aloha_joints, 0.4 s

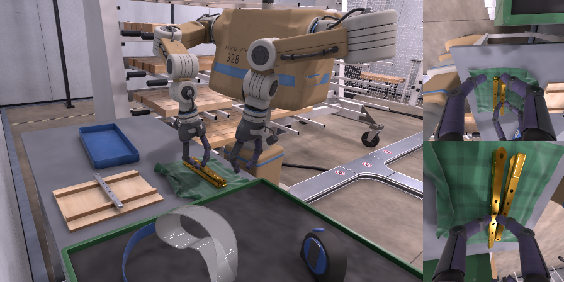R joints 84 -14 -105 61 -67 13 -9, 343 44 45, -16 17 -97, -98 7 18, 6, tips 0 -11 144, 0 11 146. L joints 96 37 -106 117 -69 1 -19, 333 210 98, -2 -14 -99, 99 -13 0, 25, tips 0 21 146, 0 -21 146. Torso joints 580. Base. Camera 904 653 459, -66 -66 -37, -72 69 5
[1.675, 0.645, -1.850, 2.037, -1.209, 0.014, -0.328, 0.20, 0.000, 0.021, 0.146, 0.000, -0.021, 0.146, 1.467, -0.236, -1.837, 1.061, -1.175, 0.222, -0.152, 0.05, 0.000, -0.011, 0.144, 0.000, 0.011, 0.146, 0.580, 0.000, 0.000, 0.000]

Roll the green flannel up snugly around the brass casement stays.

[1.675, 0.644, -1.850, 2.036, -1.209, 0.014, -0.327, 0.20, 0.000, 0.021, 0.145, 0.000, -0.020, 0.146, 1.450, -0.275, -1.870, 1.006, -1.170, 0.229, -0.174, 0.00, 0.000, -0.001, 0.140, 0.000, -0.010, 0.134, 0.580, 0.000, 0.000, 0.000]
